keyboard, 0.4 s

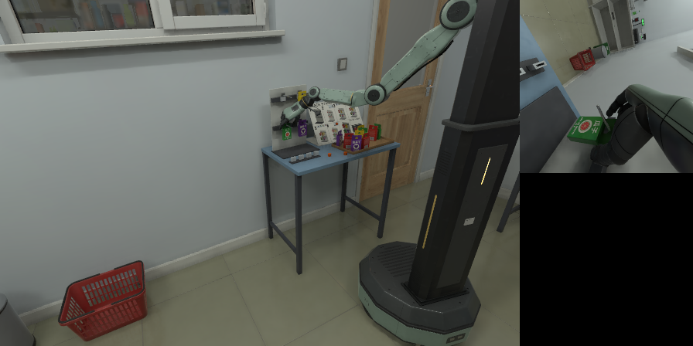R 140 439 1602, -26 79 56, -90 0 -43, 47, tips 19 11 149, 20 102 150, 8 52 89, -13 49 79. Base. Camera 622, -3 43 90, 100 8 0

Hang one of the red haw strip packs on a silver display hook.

> d28 r39 s36 k1 e6 j2 x23 thumb 0 12 0 index 0 -14 0
